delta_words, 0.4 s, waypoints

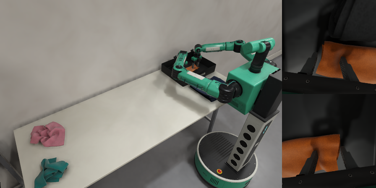R 540 1162 1785, 0 100 -1, 84 0 55, 55. L 373 1161 1676, 0 100 0, 83 0 56, 55. Base. Camera 2039, -2 65 76, 100 3 0

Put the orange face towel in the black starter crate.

R right 4 down 1 away 2 tipaway 0 close 1 L left 4 near 2 tipaway 0 close 1 B500500500
